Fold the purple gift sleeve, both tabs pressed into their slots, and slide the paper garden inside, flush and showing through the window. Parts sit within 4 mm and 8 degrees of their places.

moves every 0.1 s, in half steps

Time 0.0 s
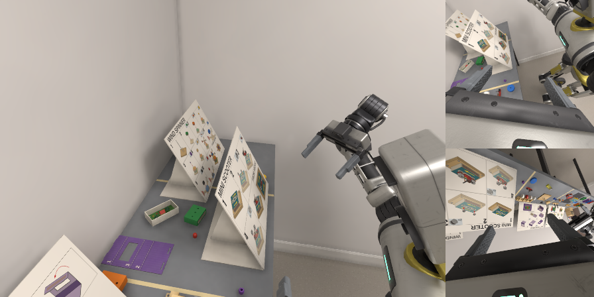C530 R569602402433562459551498414110e622620472 L542613314519548586581541459110e565642234

hold
R500498500 L500498500
R500490500e500490500 L500490500e500490500
R500478500e500478500 L500478500e500478500
R500468500e500468500 L500468500e503466499
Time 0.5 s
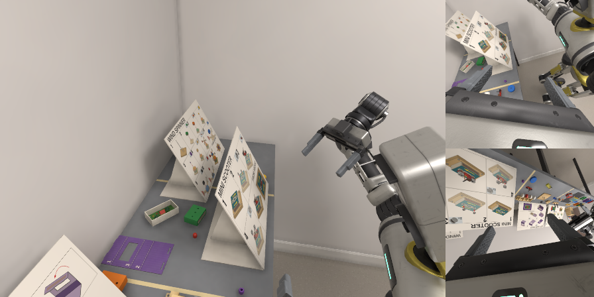C530 R569600402433562459551498414110e622617472 L542611314519548586581541459110e565640234

R500462500e500462500 L500460500e499462502
R500452500e496456498 L500452500e494460504
R500450500e497452497 L500452500e491458505
R500452500e499454497 L500454500e494458504
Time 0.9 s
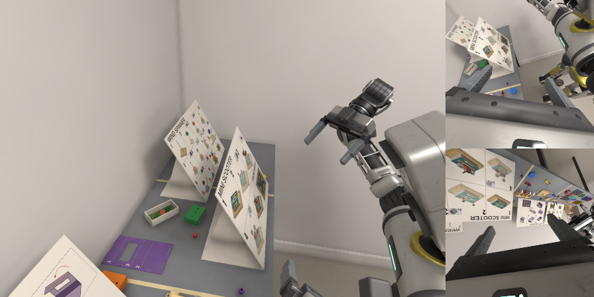C530 R569590402433562459551498414110e621608472 L542601314519548586581541459110e564632235

R500460500e500460500 L500460500e500460500
R500462500e500462500 L500462500e503460499
R500464500e500464500 L500462500e501462498
R500464500e500464500 L500462500e500464500
